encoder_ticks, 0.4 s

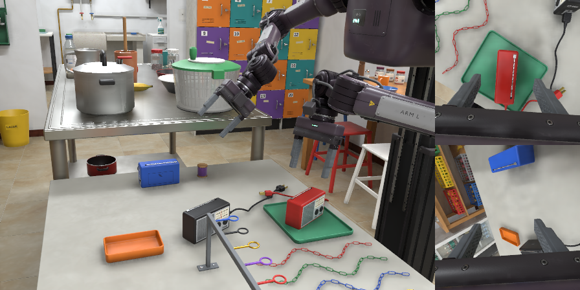R joints 45 61 -83 123 -11 -55 9, 485 -146 212, 71 13 -69, -70 5 -71, 80. L joints -13 17 -36 125 -46 -103 -62, 287 75 150, 22 14 -96, 55 -84 0, 80. Torso joints 822. Base. Camera 733 918 515, -23 -92 -32, -97 23 3
2561,2745,1106,3452,1928,1426,2148,80,1897,2245,1634,3467,1526,881,1339,80,822,0,0,2048

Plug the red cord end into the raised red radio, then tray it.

2561,2744,1107,3451,1927,1426,2149,80,1860,2182,1658,3543,1548,784,1257,80,822,0,0,2048
